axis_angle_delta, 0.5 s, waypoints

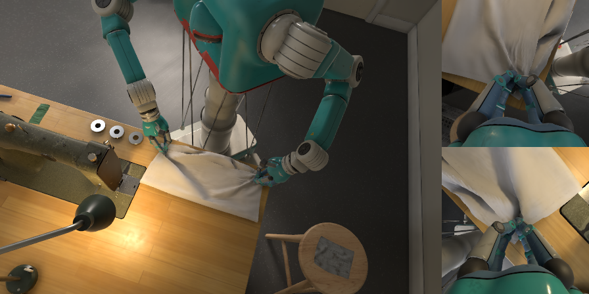R 324 169 772, -3 55 -84, 72 -57 -40, 0, tips 0 -2 123, 5 0 127, 0 6 122, -7 0 122. L 90 401 772, 52 -21 -82, 26 -88 39, 0, tips 0 0 121, 5 0 125, 0 -7 122, -7 0 122. Camera 414 576 1643, -28 -34 -90, -88 47 9

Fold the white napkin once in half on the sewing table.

right position: -0.5 -1.0 -0.5; rotation: -0.15 0.00 -0.99 4.2; gripper: 0.0; thumb: 0.0 3.1 -2.9; index: -4.7 0.0 -5.4; middle: 0.0 -4.0 -4.5; ring: 4.0 0.0 -4.3
left position: -1.1 -0.6 -0.6; rotation: -0.07 0.09 0.99 6.2; thumb: 0.0 -2.9 -2.7; index: -4.3 0.0 -5.2; middle: 0.0 3.8 -4.3; ring: 3.9 0.0 -4.2
